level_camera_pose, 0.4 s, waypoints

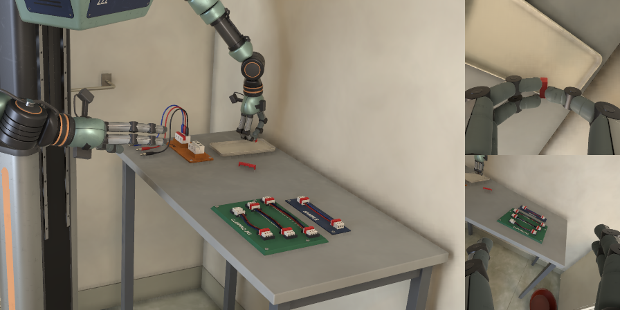R -156 456 1287, 78 29 56, 62 -45 -64, 126, tips 0 -75 146, 12 74 147, -12 74 147. L 107 693 2057, 8 99 11, 61 -13 78, 3, tips 0 11 129, 12 -9 131, -12 -9 131. Base. Camera 736, 2 34 94, 100 -6 0
R461614572578529556562455436126t500500500i500500500m500500500 L527673764508599511561487578003t500500500i500500500m500500500 B500500500

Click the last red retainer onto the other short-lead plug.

L525670751520595523549470582000t500493496i500506497m500505497
